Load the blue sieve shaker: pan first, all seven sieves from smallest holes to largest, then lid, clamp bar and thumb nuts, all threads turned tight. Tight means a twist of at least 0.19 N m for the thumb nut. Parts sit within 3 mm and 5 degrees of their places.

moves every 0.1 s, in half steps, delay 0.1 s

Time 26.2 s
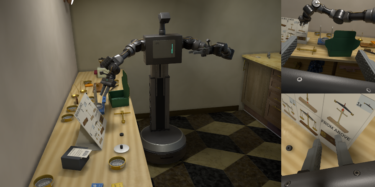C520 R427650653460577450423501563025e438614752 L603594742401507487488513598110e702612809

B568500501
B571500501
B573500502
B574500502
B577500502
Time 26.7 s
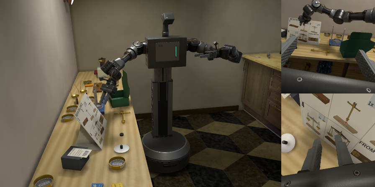C520 R432650617460577450422501563025e443614716 L607594707401507486487513598110e706612774

B577500501
B579500501
B579500501
B580500501
B579500502
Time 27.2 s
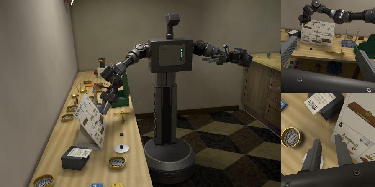C520 R438650576461577450422501563025e448614675 L613594666401507486487513598110e711612735

B580500502
B579500502
B579500501
B578500501
B576500501
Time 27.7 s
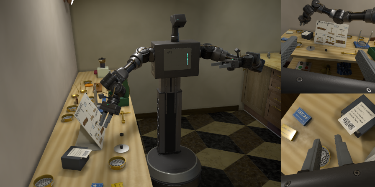C520 R444650535461577450422500562025e454614634 L618594626401507486486513598110e717612695

B576500502
B572500502
B570500501
B567500501
B565500501
